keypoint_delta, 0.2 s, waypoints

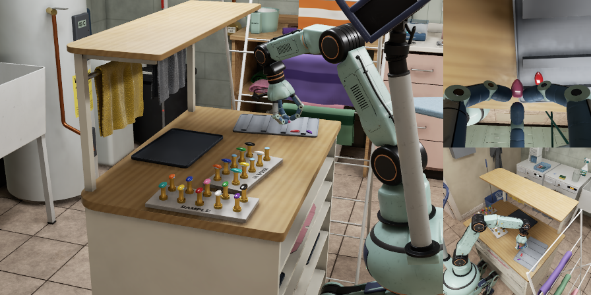R 238 696 2064, 31 95 -7, 66 -17 74, 15, tips 0 -16 132, 14 9 132, -11 7 130. Base. Camera 1600, 0 36 93, 100 0 0

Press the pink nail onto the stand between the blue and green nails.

R474491457501499500497501491t500502498i498497498m499500500 B500500500
